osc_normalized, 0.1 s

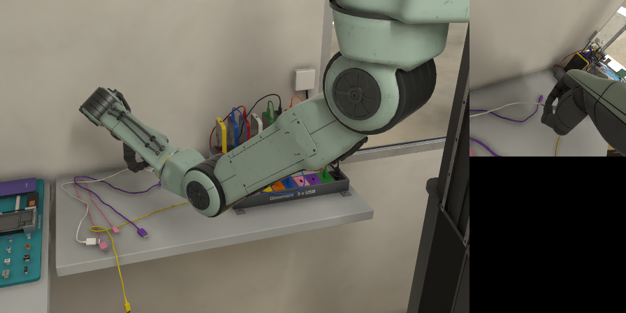R 494 -551 928, 9 -10 -99, -73 -68 0, 0, tips 23 49 130, 25 63 131, 8 54 76, -14 52 67. Camera 285 672 1612, -2 -88 -47, -100 2 -1

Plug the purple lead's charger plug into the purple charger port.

[0.023, 0.069, -0.064, -0.001, -0.005, -0.167, 1.00, 0.000, 0.000, 0.000, 0.000, 0.000, 0.000, 0.000, 0.000, 0.000, 0.000, 0.000, 0.000]
